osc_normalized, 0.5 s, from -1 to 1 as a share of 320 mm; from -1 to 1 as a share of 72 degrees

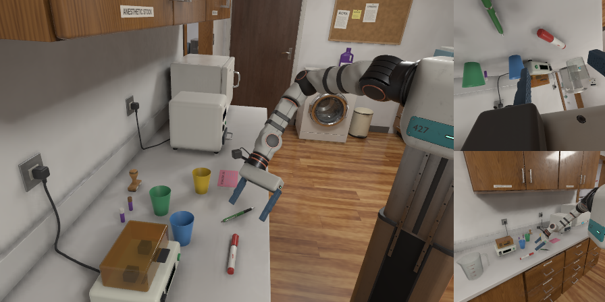R 404 -350 100, 72 13 -68, -20 98 -2, 96. Camera 883 182 600, -58 -70 -43, -78 62 5

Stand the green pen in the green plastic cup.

[-0.282, -0.196, -0.154, 0.023, -0.040, -0.320, -1.00]
